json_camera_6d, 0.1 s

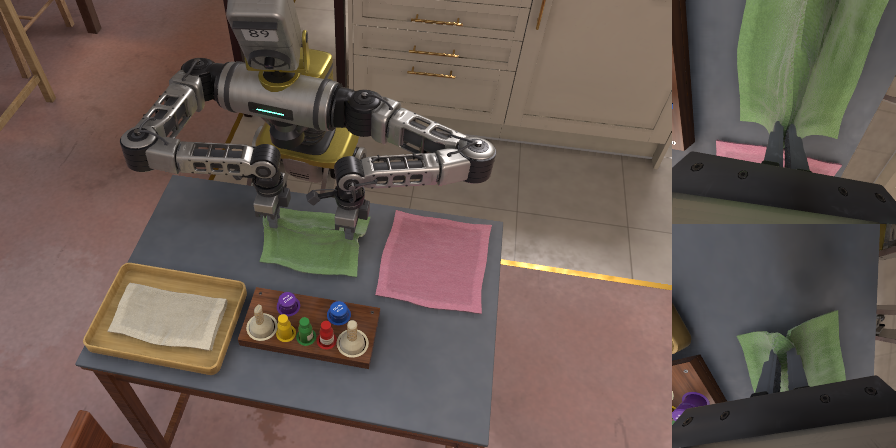R -153 -9 1596, 2 63 77, 22 -76 61, 10. L 34 22 1563, 2 63 78, 23 -76 61, 5. Base. Camera 1300, -3 -63 -77
{"right": {"position": [-0.153, -0.009, 1.596], "rotation": [-0.975, -0.157, 0.158, 0.222, -0.759, 0.613], "gripper": 0.010}, "left": {"position": [0.034, 0.022, 1.563], "rotation": [-0.974, -0.160, 0.161, 0.225, -0.760, 0.609], "gripper": 0.005}, "base": [0.000, 0.000, 0.000]}

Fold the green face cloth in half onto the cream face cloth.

{"right": {"position": [-0.158, -0.020, 1.580], "rotation": [-0.975, -0.159, 0.158, 0.223, -0.759, 0.612], "gripper": 0.008}, "left": {"position": [0.029, 0.010, 1.546], "rotation": [-0.974, -0.159, 0.161, 0.225, -0.761, 0.609], "gripper": 0.004}, "base": [0.000, 0.000, 0.000]}
